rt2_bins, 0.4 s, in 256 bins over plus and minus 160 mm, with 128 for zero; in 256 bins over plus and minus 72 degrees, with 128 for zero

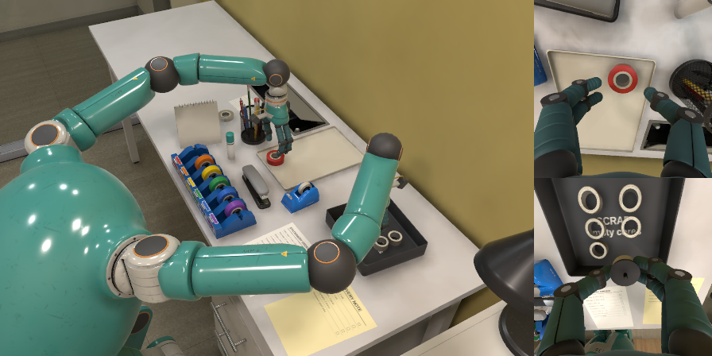R 594 -349 95, 0 4 -100, -30 -95 -4, 25, tips 0 -21 144, 12 22 146, -12 22 146. L 656 47 68, 0 -1 -100, 19 98 -1, 58, tips 0 38 146, 12 -37 147, -12 -37 147. Base. Camera -111 -808 985, 48 56 -68, 76 -65 0

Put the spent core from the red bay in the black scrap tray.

0 129 120 121 125 128 127 234 128 128 128 128 128 128 128 128 128 128 128 128 128 128 128 135 128 128 128 128 128 128 128 128 128 128 128 128
